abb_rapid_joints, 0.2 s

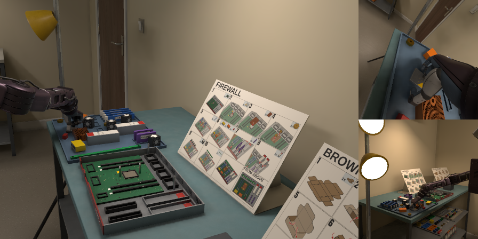R joints 67 2 -93 66 76 -41 -10, 494 175 6, 0 0 -100, 28 96 0, 32, tips 13 9 92, 13 70 92, 5 37 62, -8 34 55, -18 33 50. Torso joints 710. Base. Camera 530 -1205 554, 27 90 -34, 96 -28 4
MoveAbsJ [67.1,1.8,-92.8,66.1,76.3,-41.4,-9.8], vmax, fine, tool0;
g_MoveTo 32.3;
Set_thumb [12.7,8.6,91.8];
Set_index [12.6,70.3,92.2];
Set_middle [5.3,36.7,62.1];
Set_ring [-8.2,33.7,55.4];
Set_little [-17.9,33.1,50.0];
Set_torso [709.7];
Set_base [0.0,0.0,0.0];

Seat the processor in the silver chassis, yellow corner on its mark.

MoveAbsJ [66.7,1.4,-93.2,65.0,76.7,-40.7,-10.6], vmax, fine, tool0;
g_MoveTo 32.4;
Set_thumb [12.5,8.1,91.1];
Set_index [12.1,69.8,92.0];
Set_middle [5.3,36.8,62.1];
Set_ring [-8.3,33.4,56.0];
Set_little [-17.1,33.2,49.3];
